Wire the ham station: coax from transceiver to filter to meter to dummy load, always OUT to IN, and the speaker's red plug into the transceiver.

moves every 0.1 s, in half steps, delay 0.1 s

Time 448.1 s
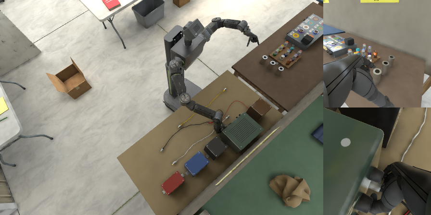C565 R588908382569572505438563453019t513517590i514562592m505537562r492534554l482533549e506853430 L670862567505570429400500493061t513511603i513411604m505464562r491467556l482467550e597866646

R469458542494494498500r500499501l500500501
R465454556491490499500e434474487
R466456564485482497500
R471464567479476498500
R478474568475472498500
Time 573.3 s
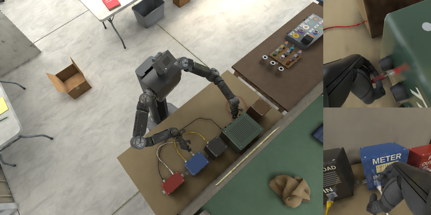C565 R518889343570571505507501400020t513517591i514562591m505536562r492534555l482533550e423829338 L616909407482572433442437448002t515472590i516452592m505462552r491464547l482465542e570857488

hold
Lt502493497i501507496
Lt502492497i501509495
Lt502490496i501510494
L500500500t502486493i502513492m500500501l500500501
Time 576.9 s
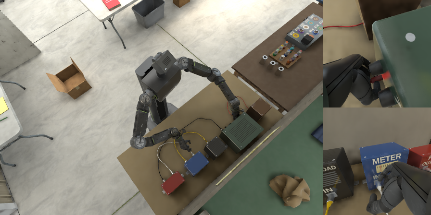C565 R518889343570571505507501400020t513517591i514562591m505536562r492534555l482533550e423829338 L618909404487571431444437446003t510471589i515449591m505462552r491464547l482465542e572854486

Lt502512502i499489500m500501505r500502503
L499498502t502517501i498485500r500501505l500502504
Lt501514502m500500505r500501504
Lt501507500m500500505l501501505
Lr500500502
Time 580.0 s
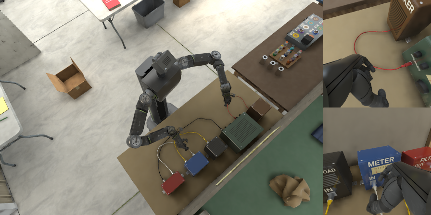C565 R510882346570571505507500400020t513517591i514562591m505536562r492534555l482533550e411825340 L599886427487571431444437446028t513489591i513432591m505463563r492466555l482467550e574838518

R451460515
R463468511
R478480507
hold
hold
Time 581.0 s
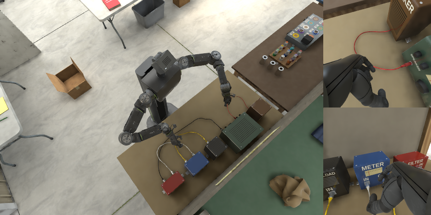C565 R501874348570571505507500400020t513517591i514562591m505536562r492534555l482533550e402822344 L599886427487571431444437446028t513489591i513432591m505463563r492466555l482467550e574838518

hold
hold
hold
hold
hold
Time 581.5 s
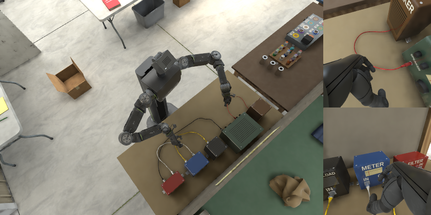C565 R501874348570571505507501400020t513517591i514562591m505536562r492534555l482533550e402822344 L599887427487571431444437446028t513489591i513432591m505463563r492466555l482467550e574838518

done
